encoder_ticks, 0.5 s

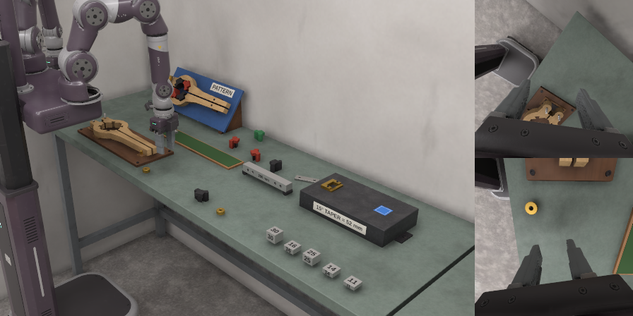R joints 16 21 56 101 11 3 52, 315 -258 103, 0 1 -100, 98 20 0, 42. L joints 45 14 38 116 -1 13 -109, 253 384 187, -1 -1 -100, 90 43 -1, 76. Torso joints 869. Base. Camera -731 -1776 961, 61 66 -44, 74 -67 0
2227,2282,2683,3197,2168,2083,2643,42,2563,2208,2478,3369,2042,2192,804,76,869,0,0,2048

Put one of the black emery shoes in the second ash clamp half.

2556,2502,2354,3289,2022,2098,3023,42,2563,2200,2474,3373,2040,2199,807,76,865,0,0,2048
